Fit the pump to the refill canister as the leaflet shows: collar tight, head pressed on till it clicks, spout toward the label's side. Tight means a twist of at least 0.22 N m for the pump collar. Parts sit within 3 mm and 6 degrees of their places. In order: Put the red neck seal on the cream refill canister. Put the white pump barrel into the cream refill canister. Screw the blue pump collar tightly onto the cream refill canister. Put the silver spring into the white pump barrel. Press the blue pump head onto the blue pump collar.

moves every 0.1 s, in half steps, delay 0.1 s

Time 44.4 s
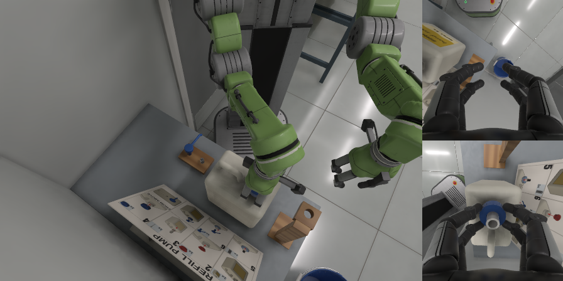C564 R526666298500600500455500411035t519475647i518526646m482525647r482475646e510631368 L582655299500600500600500496032t518524647i518476647m482476647r482524647e594615372

R499500504500400500500i500504500m500505500r500495500
R499498502500398500500t500498500i500501500m500502500
R499498502500398500500
R501498503501400498500t500501500m500499500
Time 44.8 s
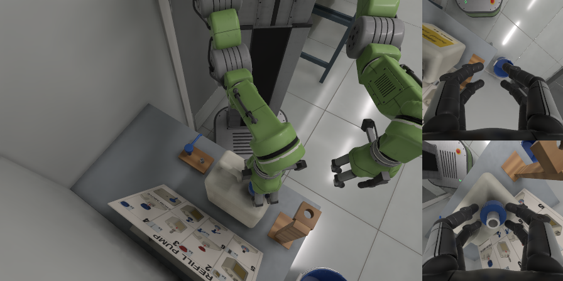C564 R526666298500600500536500407046t519468647i518531646m482531647r482469646e509629369 L582655299500600500600500496032t518524647i518476647m482476647r482524647e594615372

R501500503500400500500
R499500502500400500500
R499498502500400500500
R499498502500400500500
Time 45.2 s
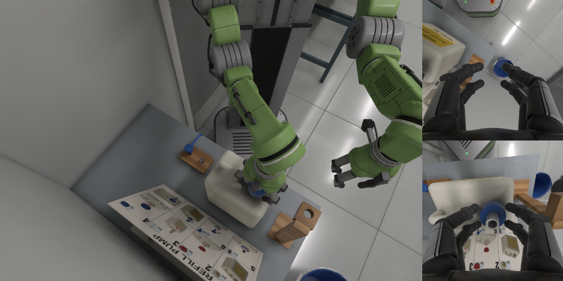C564 R526666298500600500589500455045t519469646i518530646m482530647r482469646e509626370 L582655299500600500600500496032t518524647i518476647m482476647r482524647e594615372

R499498502500398500500
R499498502500398500500
R499498502500400500500
R499498504500400500500
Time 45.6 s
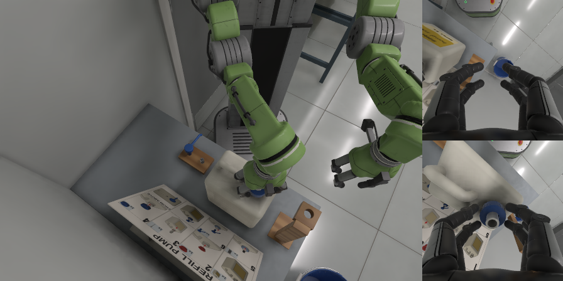C564 R526666298500600500598500519045t519469646i518530646m482530647r482469646e509624370 L582655299500600500600500496032t518524647i518476647m482476647r482524647e594615372

R499498504500400500500
R499500502500400500500
R501500503500398500500
R501500503500398500500
